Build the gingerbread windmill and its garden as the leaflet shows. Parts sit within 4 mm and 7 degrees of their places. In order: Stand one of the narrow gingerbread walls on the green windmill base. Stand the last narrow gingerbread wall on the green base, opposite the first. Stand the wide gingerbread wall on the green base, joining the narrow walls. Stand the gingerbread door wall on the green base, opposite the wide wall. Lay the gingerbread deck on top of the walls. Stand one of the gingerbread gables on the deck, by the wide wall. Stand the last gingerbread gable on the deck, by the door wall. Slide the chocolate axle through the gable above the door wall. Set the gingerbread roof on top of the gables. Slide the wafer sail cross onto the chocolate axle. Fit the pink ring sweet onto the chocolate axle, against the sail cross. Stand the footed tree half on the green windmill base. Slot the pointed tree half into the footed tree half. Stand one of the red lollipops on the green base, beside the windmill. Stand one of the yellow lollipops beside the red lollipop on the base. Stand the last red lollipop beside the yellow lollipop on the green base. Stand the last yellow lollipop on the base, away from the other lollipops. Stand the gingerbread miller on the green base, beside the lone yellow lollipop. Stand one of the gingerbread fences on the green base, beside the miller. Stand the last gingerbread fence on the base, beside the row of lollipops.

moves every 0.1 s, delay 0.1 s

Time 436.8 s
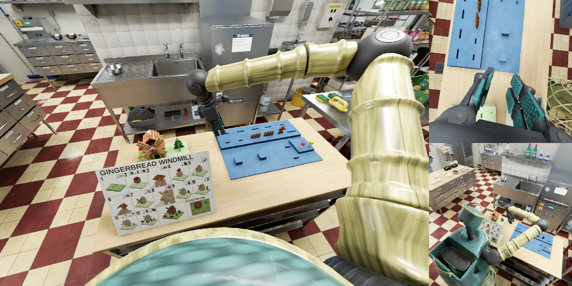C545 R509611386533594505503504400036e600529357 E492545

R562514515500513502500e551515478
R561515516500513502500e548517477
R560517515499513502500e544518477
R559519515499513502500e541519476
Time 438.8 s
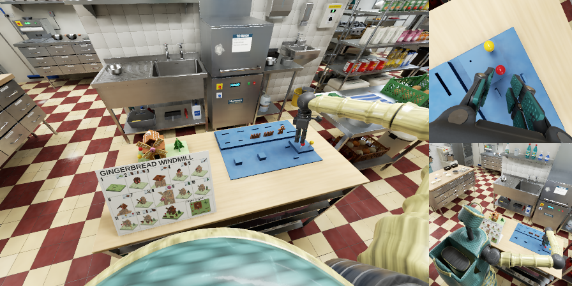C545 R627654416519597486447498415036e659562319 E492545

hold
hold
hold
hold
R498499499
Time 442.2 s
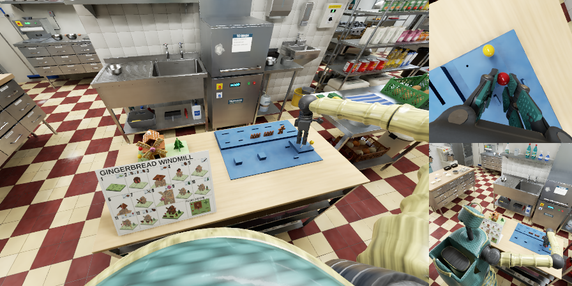C544 R630657415518597481447493415021e659563320 E492545

hold
hold
R484494496500494500500
R468488493500488500500
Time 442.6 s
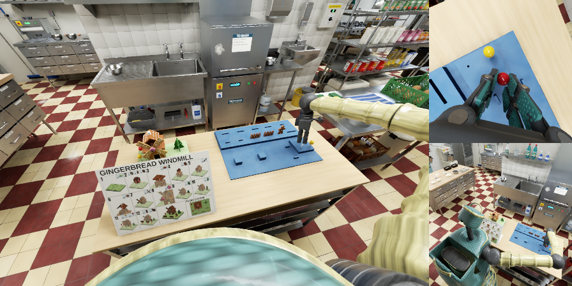C545 R630656415518597481447493415021e659563319 E492545

R457486494501485500500
R450488497500483500500
R447491499500482500500e488495515
R447494501500482501500
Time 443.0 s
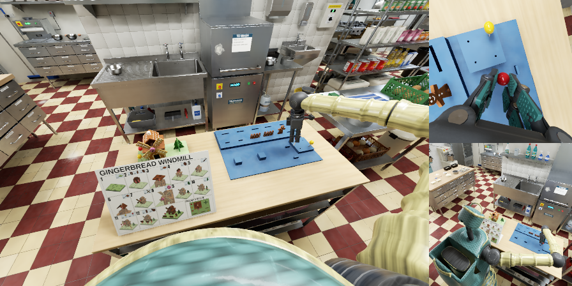C544 R613651413521597486467494406021e656559322 E492545

R448497501500483501500
R448498500500483501500
R447499499500482501500
R447499498500482501500e481498520
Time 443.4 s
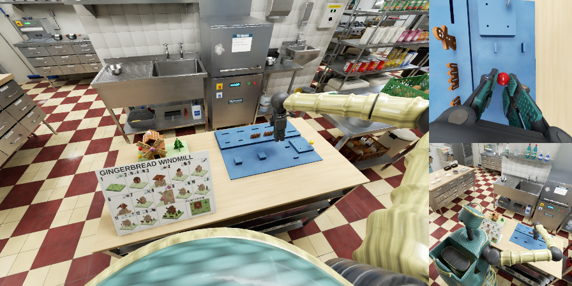C545 R590650413524597493494494400021e649556331 E492545

R447499497500482501500
R447500496500482501500
R447501495500482501500
R447501493500482501500
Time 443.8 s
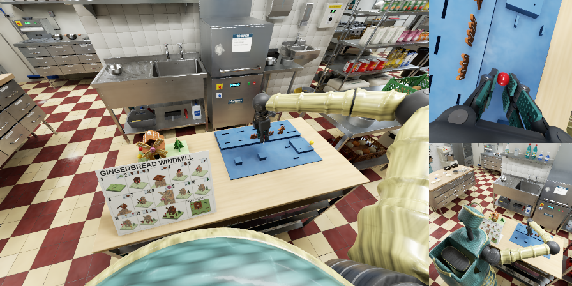C544 R567650412524597500522494403021e639555340 E492545

R448500492501482501500e476500519
R448501491501482501500
R448501490500482501500
R448501490500482501500
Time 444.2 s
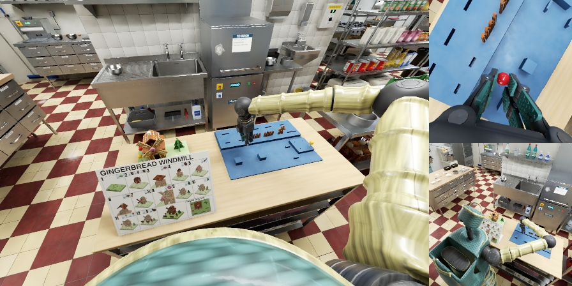C544 R544650409522597507548495412021e628554349 E492545

R448501489500482501500e470498518
R449501487500482501500e471501517
R449501486501482501500e471502516
R449501486501482501500
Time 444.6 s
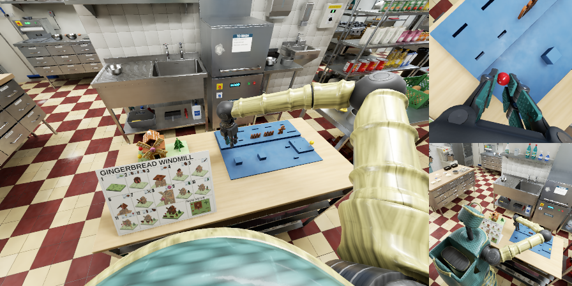C544 R521651404519597513570495429021e615552357 E492545

R449502486500482500500
R449501485500482501500
R449501484500482501500e467501513
R450501483501482501500e467502512
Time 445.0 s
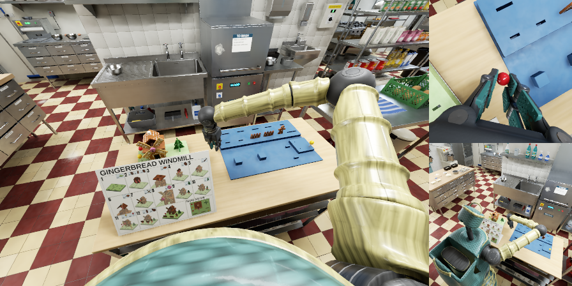C545 R499652398514597518587496451021e600552364 E492545

R450502483501482501500e465502511
R449502483500482501500e464502510
R450501483500482501500e463503509
R450500482500482501500e463503508
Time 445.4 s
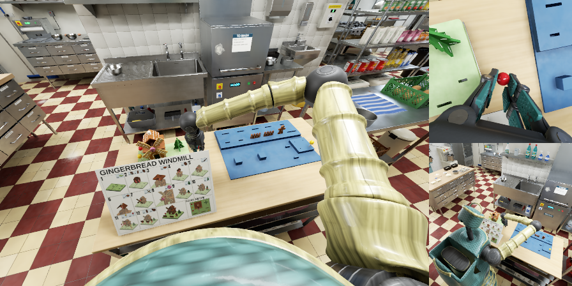C544 R476652391508597522597497477021e583552369 E492545

R451501482501482501500e462504507
R451502482501482501500e463505506
R450502482500482501500
R450502482500483501500
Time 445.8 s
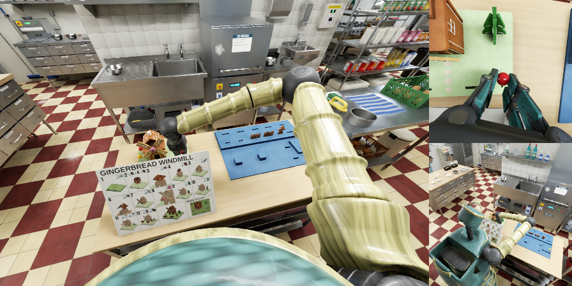C544 R455653383501597523600498505021e566555373 E492545

R451501482501484501500
R451501482501486501500e460506500
R451501483500492501500e459510499
R451502484
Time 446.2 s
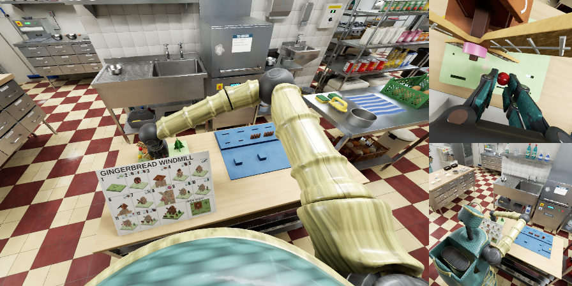C544 R432654375494597523596499529021e547556373 E492545

R452503487
R454504489
R461504495
R470504502
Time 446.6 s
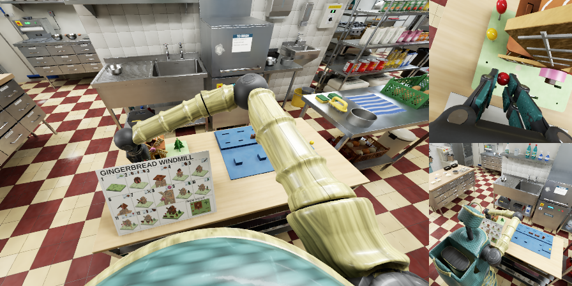C544 R411655369494597522595499531021e527559371 E492545

R481503506
R490502507
R496501505
hold
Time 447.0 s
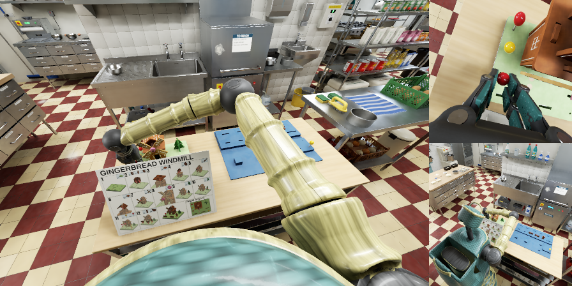C544 R402657371494597522595499531021e518562369 E492545

hold
R501500500501500500500
hold
hold
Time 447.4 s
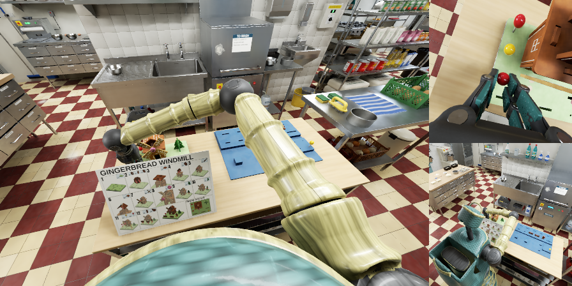C544 R401657372493597523595499531021e518562369 E492545

hold
hold
hold
R501500501
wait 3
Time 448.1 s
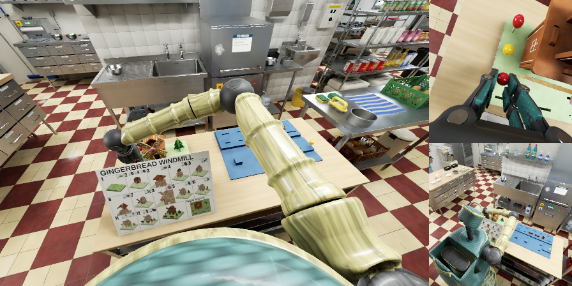C544 R402657372493597523595499531021e518562369 E492545

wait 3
R500501499499500501500
R499503498498499501500
R499505499e501508501
R500506500
R500507500
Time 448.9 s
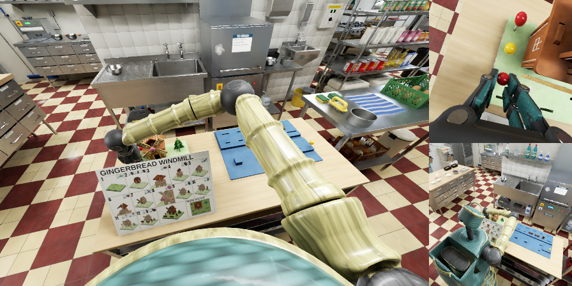C544 R401658371492597521595501531021e519564369 E492545

R500509499
R500511499
R500512499
R500507500
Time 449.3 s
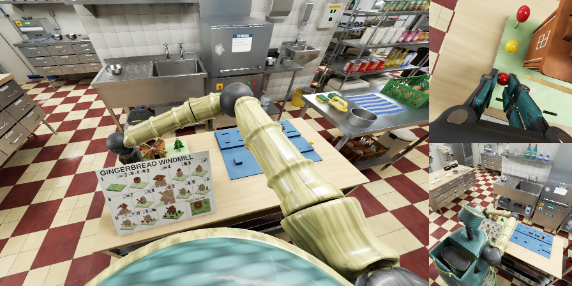C544 R402662371493597522595500531021e518566369 E492545

R500502500
hold
hold
hold
hold
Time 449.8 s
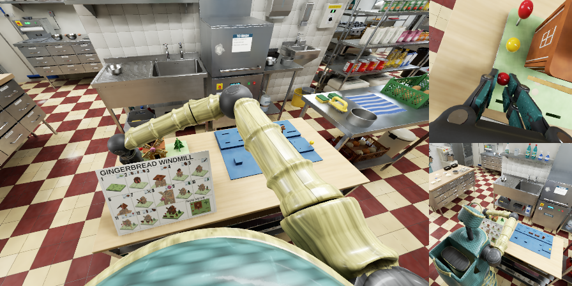C544 R402664371492597522595500531021e518567369 E492545

hold
R500500500500500500515
R500500500500500500511
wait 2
R501493498
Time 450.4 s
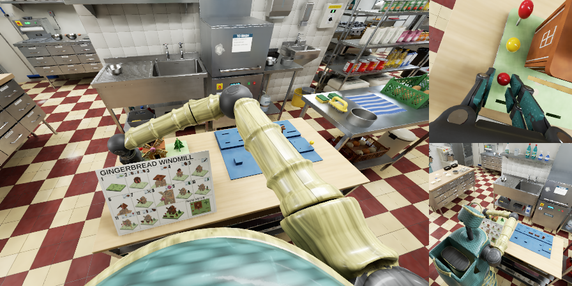C544 R402664371492597522595500531032e518567369 E492545

R501481495
R503471494500500500504
R507466495
R509465499
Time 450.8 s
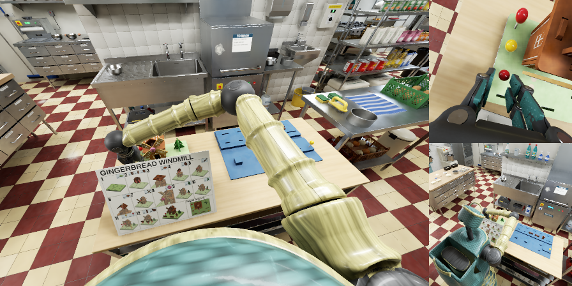C544 R402657370492597522595500531033e519562369 E492545

R512469501e517485502
R514470503
R515471504
R515471505
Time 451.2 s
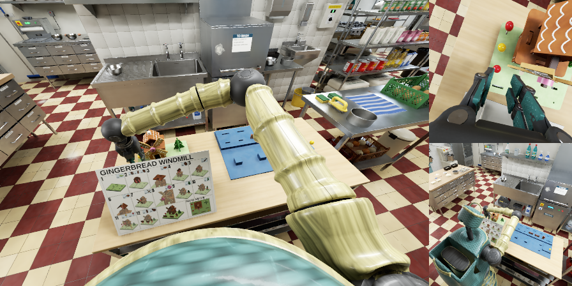C545 R408642370492597522595501531036e527554370 E492545

R516473505
R517472506
R517472506
R519470507
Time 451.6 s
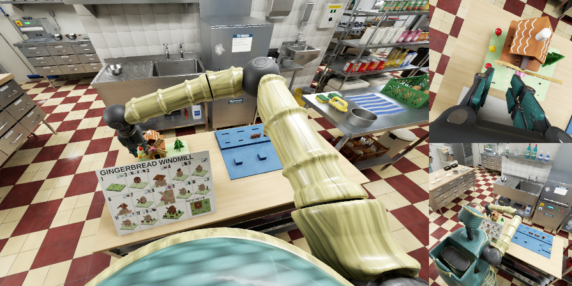C544 R415630372492597522595501532036e535546370 E492545

R523467508
R527463509
R530459511e534483497
R534457512
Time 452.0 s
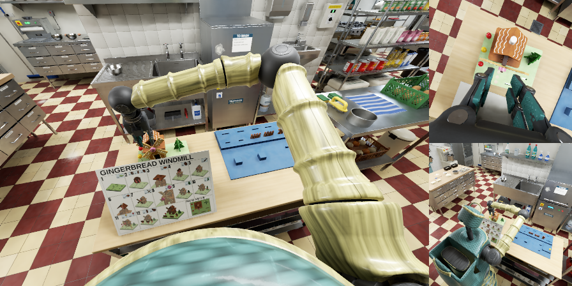C544 R425615376492597522595501532036e547538369 E492545

R539455514
R542453515500502499500
R544453516500505499500
R546455516500510498500
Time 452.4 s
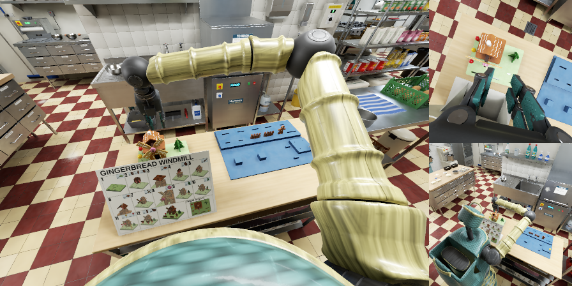C544 R442595382492597522595501531036e565529366 E492545

R548457517501515497500e535480485
R549460517501517497500
R551462518501518497500
R554464519502519497500
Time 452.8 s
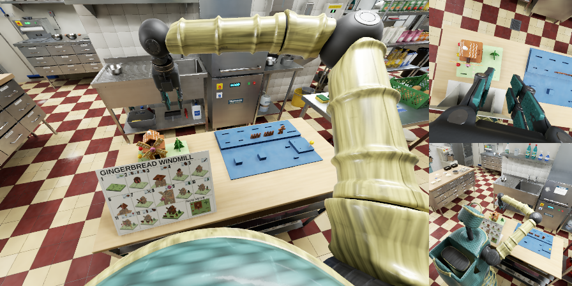C544 R463576389499597524599498512036e582520359 E492545

R556468518502519497500
R544477514501515497500
R520490507
hold
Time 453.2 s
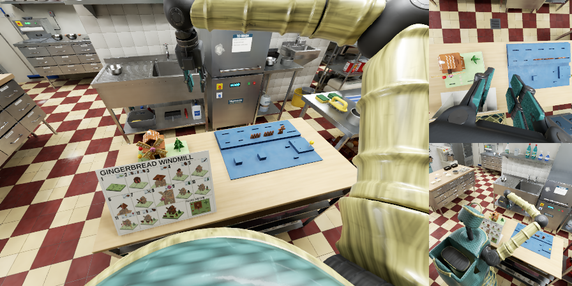C544 R485563396508596525599495486036e595513352 E492545

R498501501
R500500500
R515495504501505500500
R539488512501512499500e522499490
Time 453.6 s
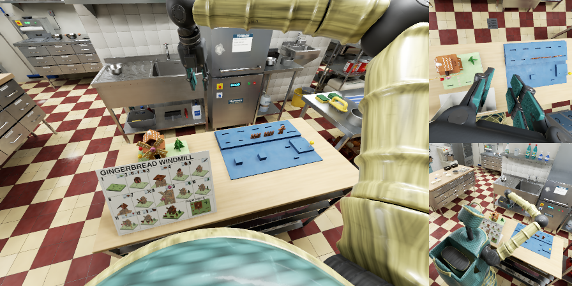C544 R486562396509596525599494485036e596513351 E492545

R557485517501516498500e532500486
R563488518502518497500e534501484
R563495518502519497500
R562503518502519497500
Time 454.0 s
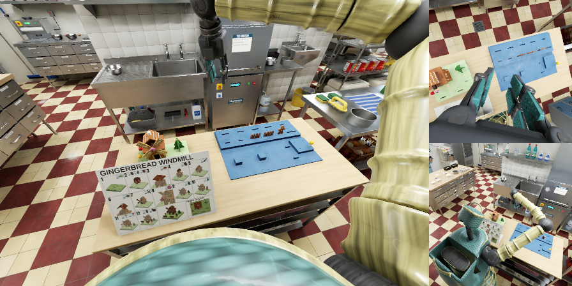C544 R507557403517596524593493463036e608513345 E492545

R562510517502518497500e530500480
R562516515502518497500e528498479
R560523513502518497500
R557529513502518497500
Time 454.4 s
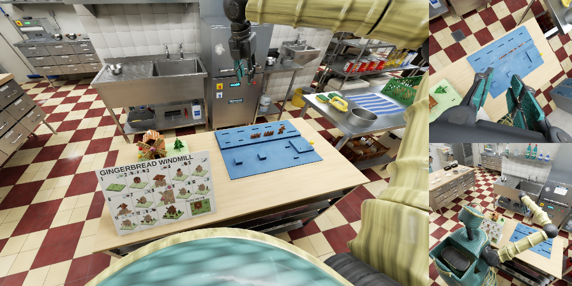C544 R535561410527594520579491439036e622514337 E492545

R555536512501518497500
R551540511502518497500
R548543509502519497500
R545545507502518498500
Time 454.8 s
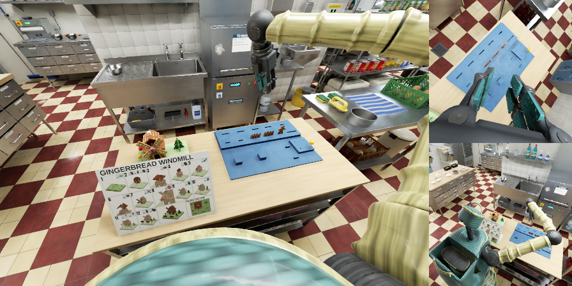C545 R559576415535593514559490420036e633521333 E492545

R543548506502518498500e517525498
R542551505502518497500e514526500
R540552505502518497500
R538552504502518497500
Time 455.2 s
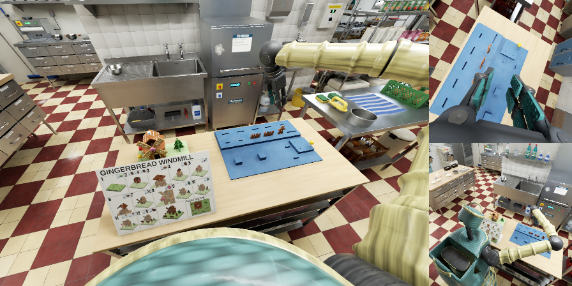C544 R579598418541591505533490406036e640532332 E492545

R536552502502517498500
R536553501502517498500
R536553502502518497500
R536554502502518497500e506526503
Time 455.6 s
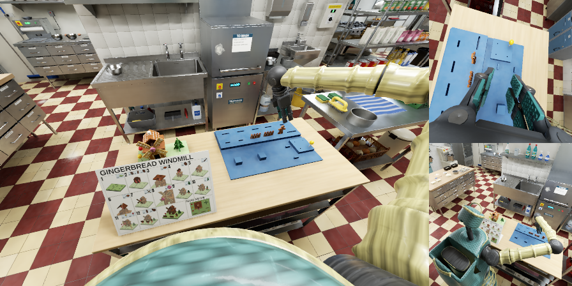C544 R596621420544590495506491401036e644541332 E492545

R536553501502517498500
R538552499503517498500
R541548499503518498500
R544543500502517498500
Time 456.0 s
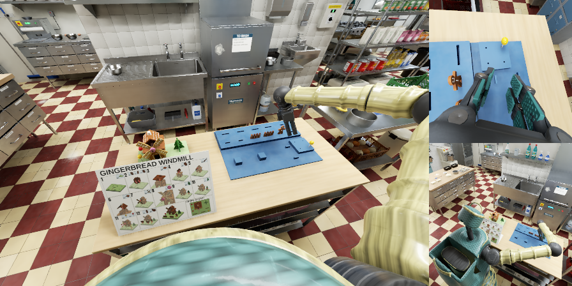C545 R613646420545588484478494403036e645552334 E492545

R545531501502515498500
R543513501502513498500
R536498501502511498500
R525490500501508499500
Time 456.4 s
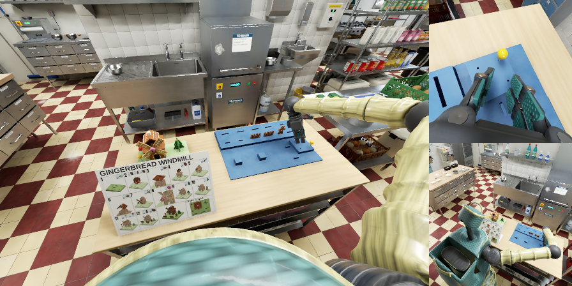C545 R632659421543587476455497411036e647559333 E492545

R514490500501505499500
R505495500
hold
hold
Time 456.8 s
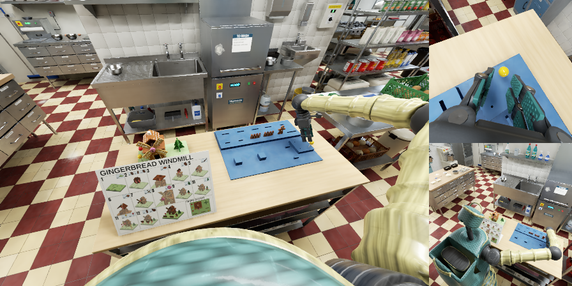C544 R640657421541587473447499415036e649559332 E492545

hold
hold
R499498499
hold
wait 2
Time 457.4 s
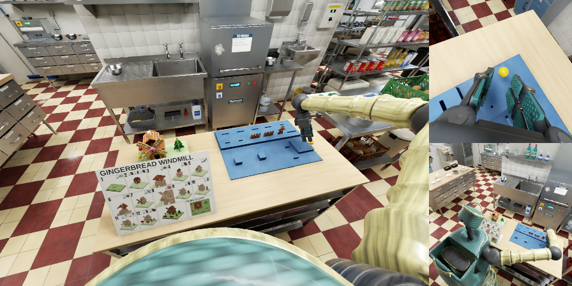C545 R640656421542587473447499415036e649559331 E492545

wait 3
R502505497501500500500
R505511494501500501500e507507493
R507514493501500501500e508509492
R507515494
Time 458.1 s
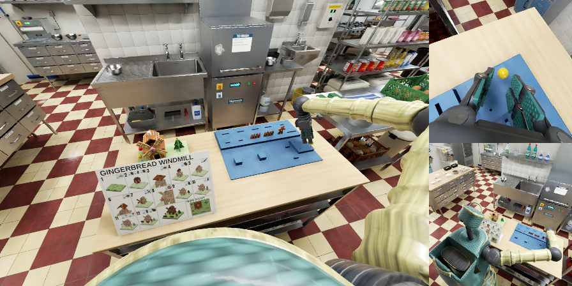C544 R642660419541587474447500415036e650560330 E492545

R504512496501500500500
R502508497
R501503497
hold
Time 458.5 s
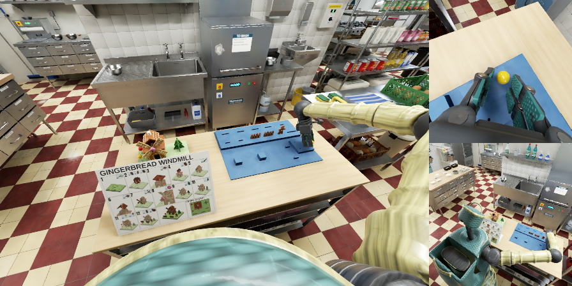C545 R644665418541588475447500415036e652562329 E492545

hold
R500500500500500500478
hold
hold
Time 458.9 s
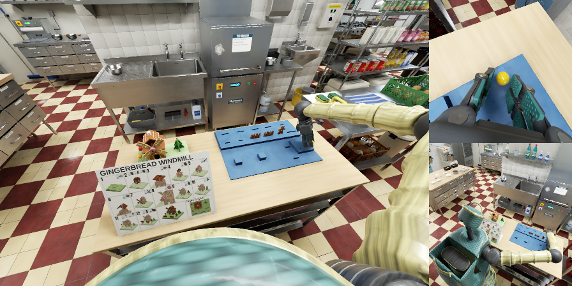C545 R644665418541588475447500415028e652563329 E492545

hold
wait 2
R499498500500500500490
R499492500
R499485500
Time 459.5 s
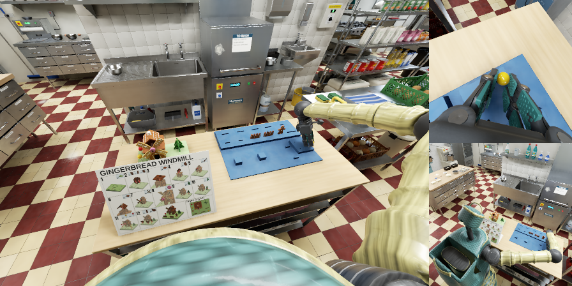C545 R644665418541588475447500415021e652563329 E492545

R499482499
R499482499
R499489500
hold
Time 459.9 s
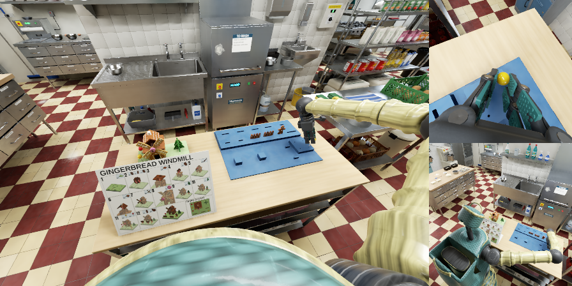C544 R644658418541588475447500415021e653560327 E492545

hold
hold
R482495495
R464492491
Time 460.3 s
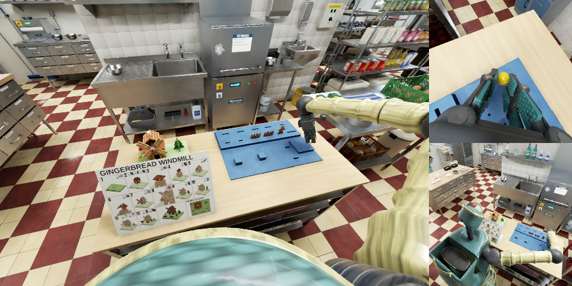C545 R644657418541588475447500415021e653560327 E492545

R453491490
R449493489
R447494489e491496509
R447494489e489496511
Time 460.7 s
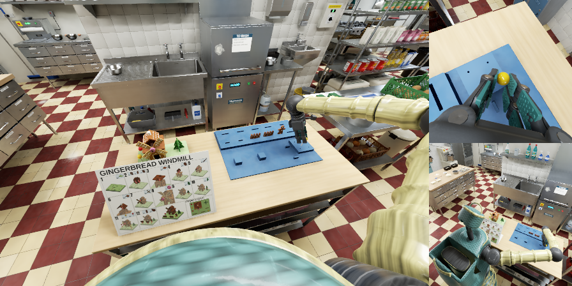C545 R626654414541588475447501415021e651557329 E492545

R448496489e487496513
R447497490
R446498490
R445498490
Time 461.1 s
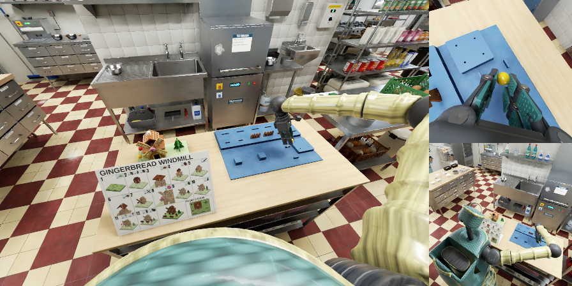C545 R603652409541588475447501415021e645555335 E492545

R447498490500502501500
R448499490500504501500e478500519
R447500489500506501500e476502520
R446500490500508501500e474500520
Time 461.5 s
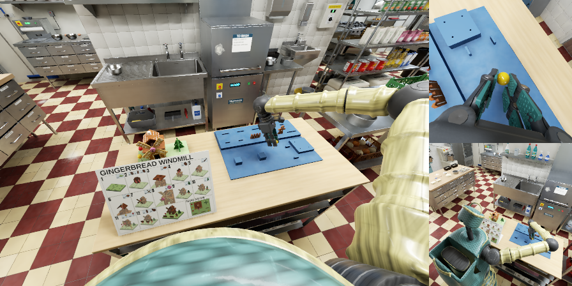C544 R580652405541588474445501416021e635553344 E492545

R446500490500509501500e473502520
R446500489499509500500
R447500489499509500500
R447500490500509501500
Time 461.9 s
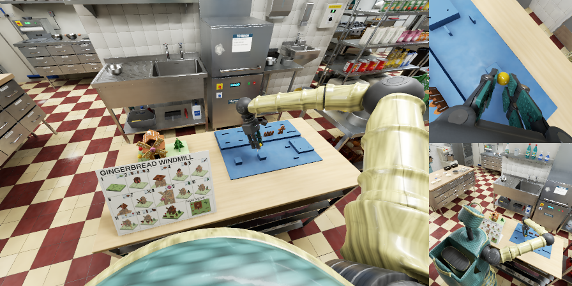C544 R556652400537587469435500424021e623553353 E492545

R447500489500509501500
R447500489499509501500
R446500490499509501500e468506516
R446501490500509501500e468507515
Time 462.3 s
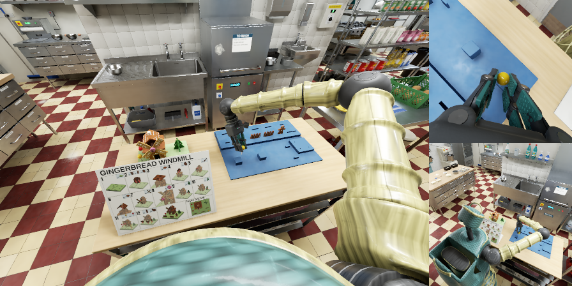C544 R533652395533587463426500433021e608553361 E492545

R448501489500509501500e467505514
R447500489500509501500e466505513
R447501489500509501500
R447502490500509501500
